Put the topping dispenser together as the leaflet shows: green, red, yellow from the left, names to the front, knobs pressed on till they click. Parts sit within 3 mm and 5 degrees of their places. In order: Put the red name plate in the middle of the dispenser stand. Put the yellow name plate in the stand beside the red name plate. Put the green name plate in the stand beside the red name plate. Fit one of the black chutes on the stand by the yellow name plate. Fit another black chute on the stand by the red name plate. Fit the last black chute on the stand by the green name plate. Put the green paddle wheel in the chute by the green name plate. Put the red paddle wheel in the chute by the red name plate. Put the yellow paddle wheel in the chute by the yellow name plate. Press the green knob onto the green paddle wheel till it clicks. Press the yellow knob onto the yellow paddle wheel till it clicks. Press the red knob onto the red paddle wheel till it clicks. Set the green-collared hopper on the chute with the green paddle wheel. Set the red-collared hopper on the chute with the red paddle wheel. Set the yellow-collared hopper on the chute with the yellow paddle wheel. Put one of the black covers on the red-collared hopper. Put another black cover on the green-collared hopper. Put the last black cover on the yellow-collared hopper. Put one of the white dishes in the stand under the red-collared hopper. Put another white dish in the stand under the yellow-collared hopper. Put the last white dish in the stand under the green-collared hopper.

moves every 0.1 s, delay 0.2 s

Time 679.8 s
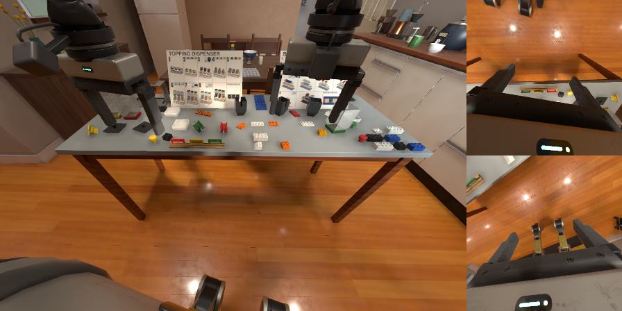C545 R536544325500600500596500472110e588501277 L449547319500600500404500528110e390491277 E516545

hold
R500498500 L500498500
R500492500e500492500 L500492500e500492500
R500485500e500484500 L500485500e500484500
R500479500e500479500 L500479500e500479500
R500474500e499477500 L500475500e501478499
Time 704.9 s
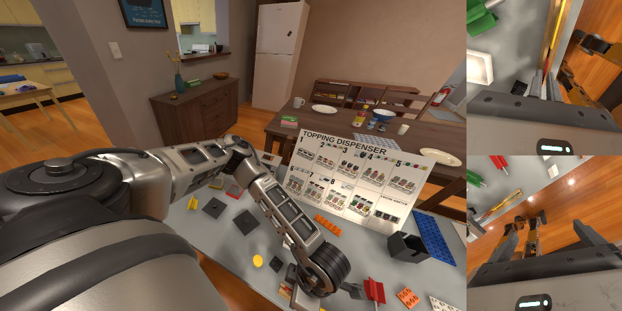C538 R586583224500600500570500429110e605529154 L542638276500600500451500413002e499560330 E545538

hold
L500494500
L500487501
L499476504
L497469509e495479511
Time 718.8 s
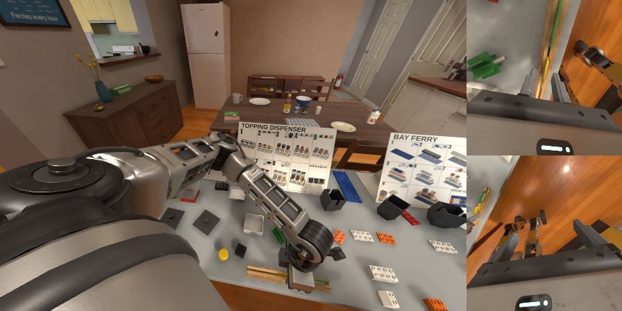C538 R586583224500600500570500429110e605529154 L540638287500600500480500402030e490561334 E545538

L500500500500500500470
hold
hold
L500500501500500500500
hold
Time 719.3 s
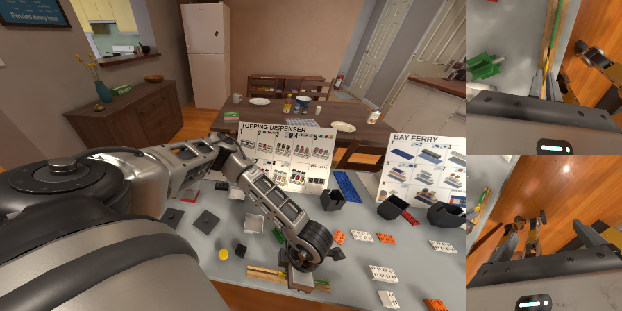C538 R586583224500600500570500429110e605529154 L540638287500600500480500402003e490561334 E545538

hold
L500494500
L500487501
L499475504
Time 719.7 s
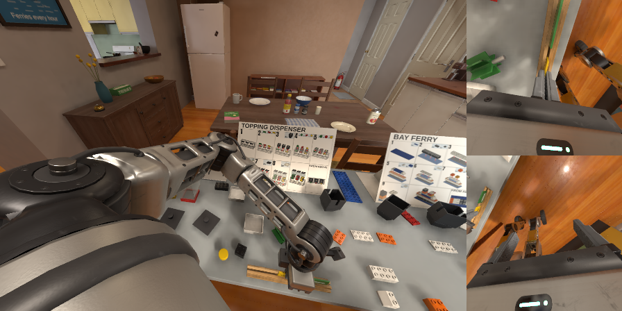C538 R586583224500600500570500429110e605529154 L540638287500600500480500402002e490561334 E545538

L496468509
L490471522
L484477535500499500500
L480481543e460477516
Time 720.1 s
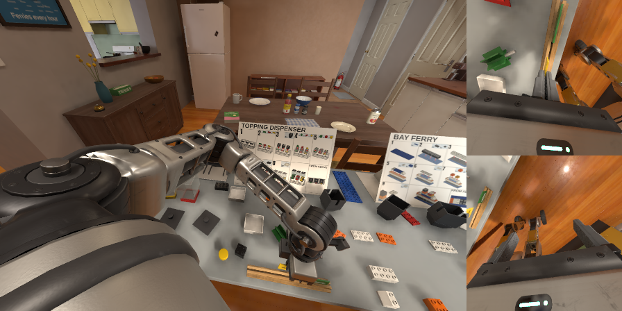C538 R586583224500600500570500429110e605529154 L539628289501600500480500402002e488556337 E545538

L478482545
L478483546
L477483546500499501500
L476484546
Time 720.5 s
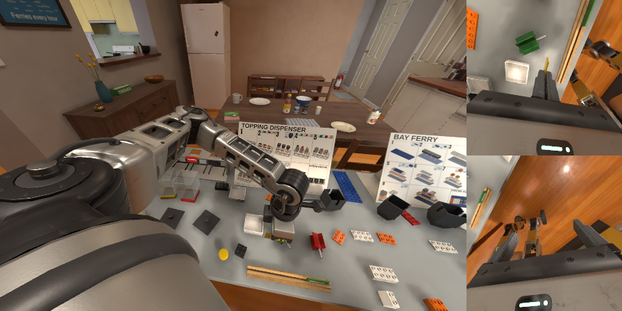C538 R586583224500600500570500429110e605529154 L530618309501600500481500402002e471547344 E545538

L476485546
L475486546
L474488545
L473488545500499500500
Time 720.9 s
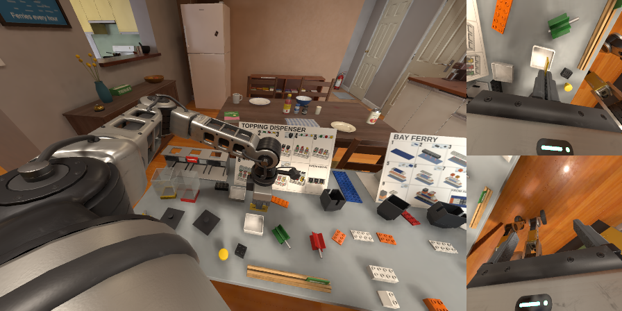C538 R586583224500600500570500429110e605529154 L520611329500600500481500402002e453541344 E545538

L472489545
L471490545
L471491544
L470492544
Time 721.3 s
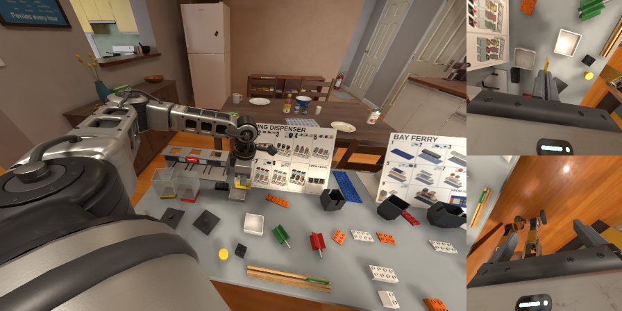C538 R586583224500600500570500429110e605529154 L507606349500600499482499402002e438538341 E545538

L469493544501499500500
L468494543e489494496
L468495542
L468496542
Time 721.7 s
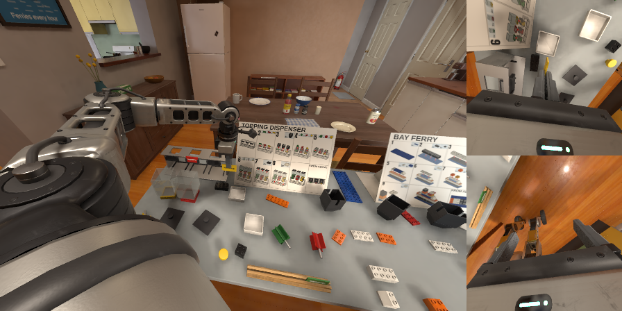C538 R586583224500600500570500429110e605529154 L494603368501600500483500401002e430536338 E545538

L469498539500499501500
L474503531
L482509522
L491513512
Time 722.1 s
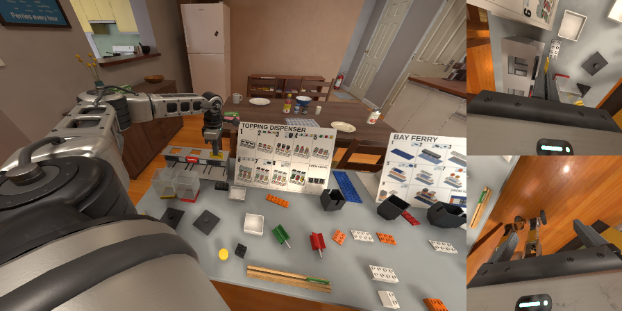C538 R586583224500600500570500429110e605529154 L481601385500600499484499401002e428535337 E545538

L498513504
L500508500
hold
hold
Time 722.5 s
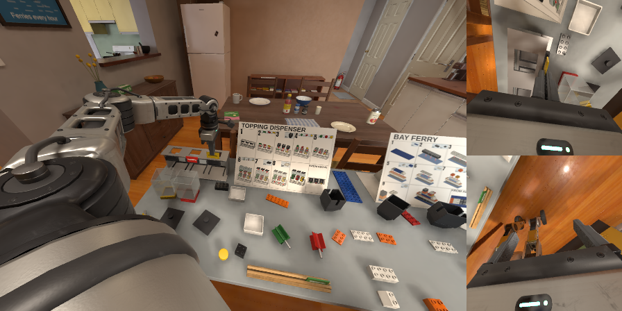C538 R586583224500600500570500429110e605529154 L477607390500600500484500401002e430536338 E545538

L500500500
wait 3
L500501500500500501500
L500501500500500503500
L499502499501500505500
L498503499501500506500
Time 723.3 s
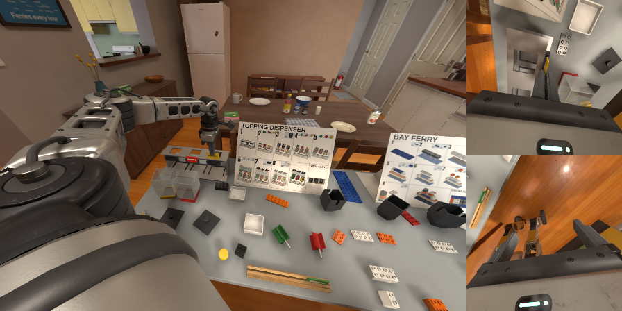C538 R586583224500600500570500429110e605529154 L477607390499600500484500401002e430536338 E545538

L498503499501500505500
L499503500500500504500
L499504499
L499506500
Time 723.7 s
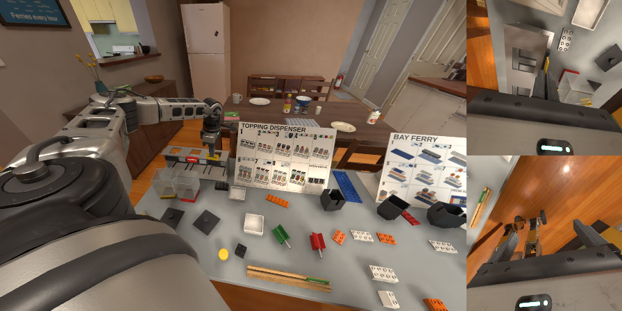C538 R586583224500600500570500429110e605529154 L476608389491600501484500401002e432537339 E545538

L500504502
L502502503
L505501502
L506501500500500499500
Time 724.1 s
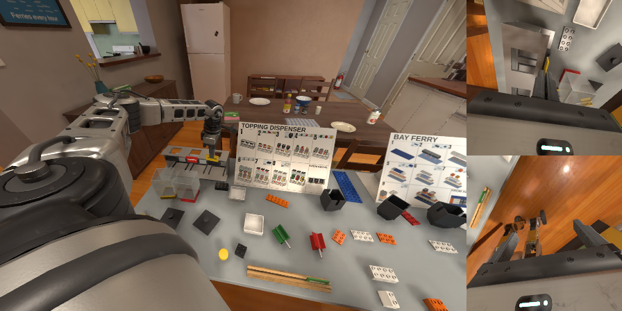C538 R586583224500600500570500429110e605529154 L476610390490599501484499401002e433537339 E545538

L504503500500500496500
L500506500500500494500
L499508500500500493500
L499508500499500494500
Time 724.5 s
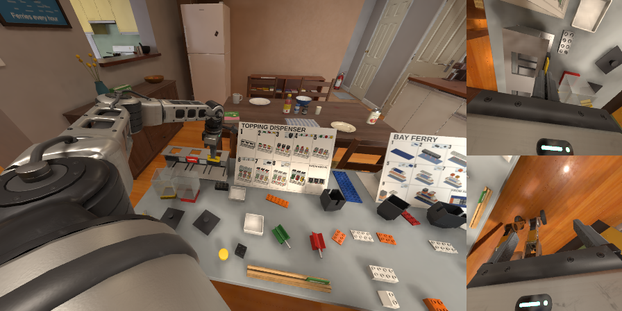C538 R586583224500600500570500429110e605529154 L478610390492600500484499401002e434538340 E545538

L499507500
L500506500500500499500
L500505500
L500504500
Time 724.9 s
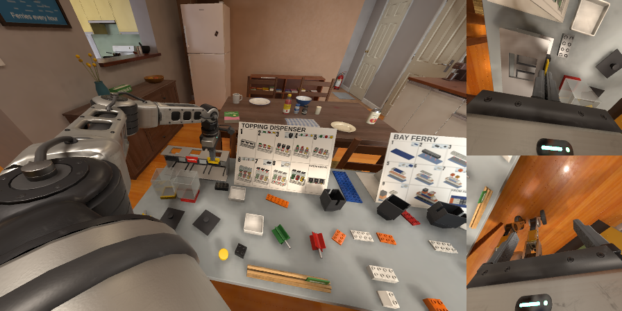C538 R586583224500600500570500429110e605529154 L477614390500600499484499401002e431538338 E545538

hold
hold
L500500500500500500514
L500499500
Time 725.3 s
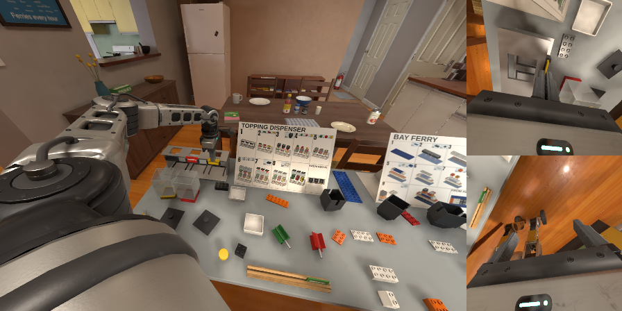C538 R586583224500600500570500429110e605529154 L477615390500600500484500401002e431539339 E545538

L500494500
L500487500
L502477498
L505471494
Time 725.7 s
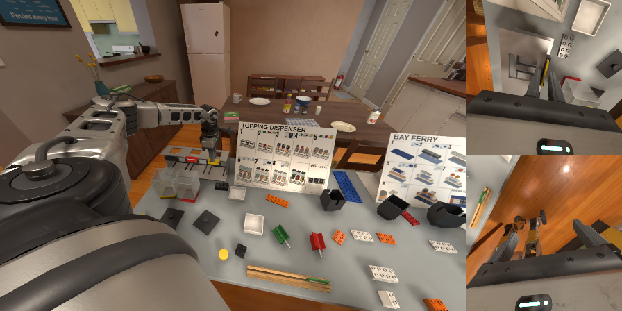C538 R586583224500600500570500429110e605529154 L477613390500600500484500401016e431539338 E545538

L513478483
L522489472500500500514
L530497463
L533500459e504497503
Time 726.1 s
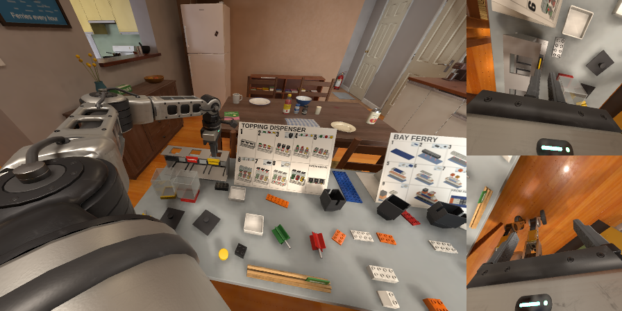C538 R586583224500600500570500429110e605529154 L481604385500600500484500401016e429536337 E545538

L533501457
L534501457
L533503457
L534504457
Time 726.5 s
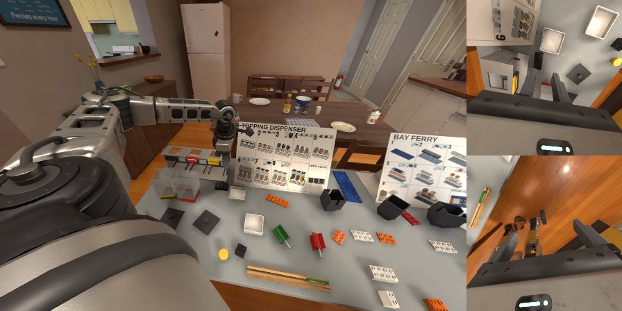C538 R586583224500600500570500429110e605529154 L495603367500600500484500401030e430535338 E545538

L534505457
L534505457
L533506457e532503509
L533507458500500500500e536503508
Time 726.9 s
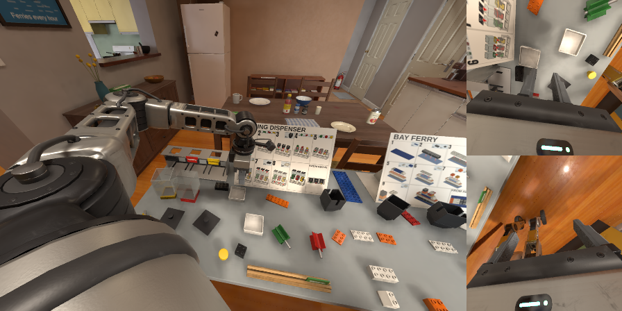C538 R586583224500600500570500429110e605529154 L510605348500600500484500401030e438537341 E545538

L533508458e539503507
L533509458e544507504
L533509458e546510501
L533510458e547510498
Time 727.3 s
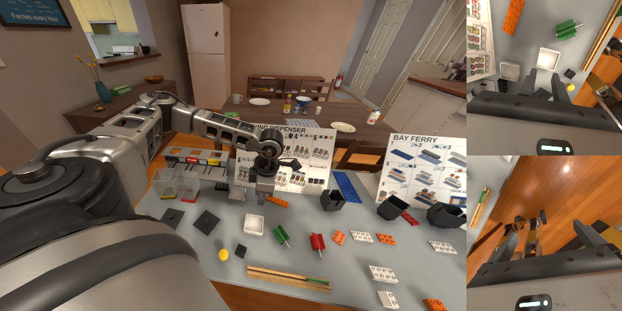C538 R586584224500600500570500429110e605529154 L525609329500600500484500401030e453539345 E545538

L532512458
L533511458
L533512459
L532514458
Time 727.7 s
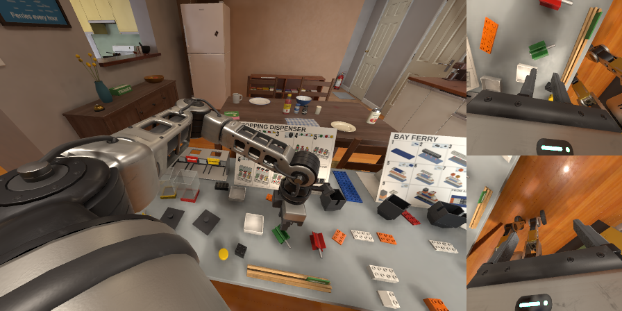C538 R586583224500600500570500429110e605529154 L539613310500600500484500401030e474543344 E545538

L532514459
L531514460
L526517467
L519520476
